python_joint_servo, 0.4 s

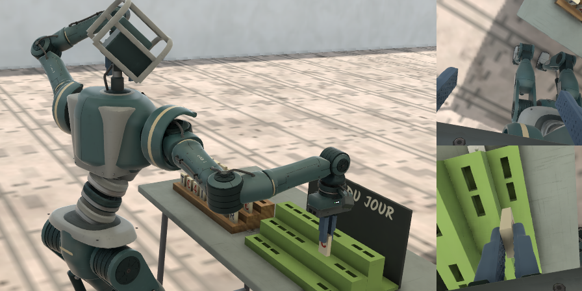R joints 105 118 -95 97 -96 99 -93, 197 -637 163, 0 0 -100, -95 31 0, 11. L joints 156 63 -107 116 136 -115 59, 268 277 434, 1 0 -100, 0 -100 0, 110. Torso joints 385. Base. Camera -1053 -1325 846, 72 62 -31, 66 -75 4
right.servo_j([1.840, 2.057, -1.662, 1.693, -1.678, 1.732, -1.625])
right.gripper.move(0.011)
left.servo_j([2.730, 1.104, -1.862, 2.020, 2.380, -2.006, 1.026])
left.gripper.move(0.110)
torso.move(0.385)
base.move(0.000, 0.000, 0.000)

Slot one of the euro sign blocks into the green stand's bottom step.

right.servo_j([1.851, 2.071, -1.731, 1.484, -1.730, 1.645, -1.839])
right.gripper.move(0.000)
left.servo_j([2.730, 1.105, -1.863, 2.021, 2.379, -2.006, 1.025])
